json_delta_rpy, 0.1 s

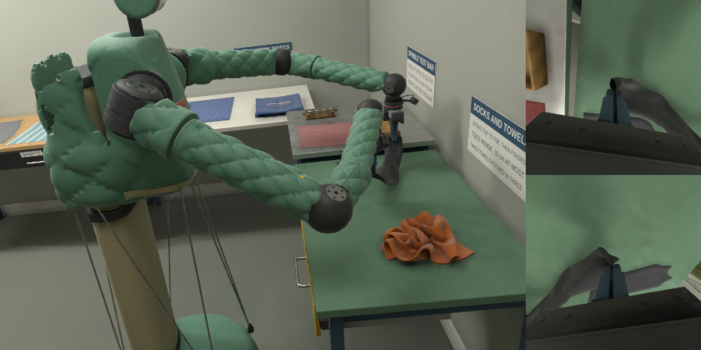R 736 41 935, 1 0 -100, -83 -55 -1, 4. L 884 320 936, 1 0 -100, 0 -100 0, 3. Base. Camera 446 -1346 1617, -5 90 -43, 99 0 -11

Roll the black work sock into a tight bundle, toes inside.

{"right": {"position": {"x": -15.0, "y": -5.0, "z": 2.2}, "rotation": {"roll": 0.0, "pitch": 0.1, "yaw": 1.4}, "grip": 0.01}, "left": {"position": {"x": -20.6, "y": -0.8, "z": 1.8}, "rotation": {"roll": 0.1, "pitch": 0.0, "yaw": 1.4}, "grip": 0.01}}
